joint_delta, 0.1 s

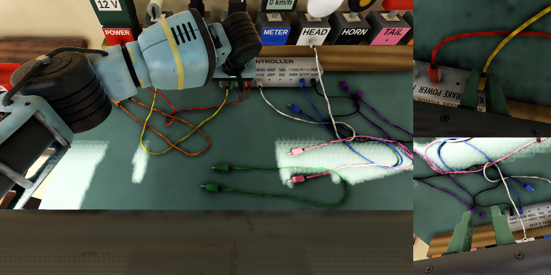R joints 132 85 -86 124 89 -89 39, 434 -408 202, 32 0 -95, 0 100 0, 27. L joints 107 -2 -86 65 57 -81 69, 615 -60 38, 37 1 -93, -1 100 0, 11. Torso joints 376. Base. Head 0 60. Camera 187 1 461, 50 0 -87, 0 -100 0

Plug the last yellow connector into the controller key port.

R497496498492498503497500 L499488499457483533478489
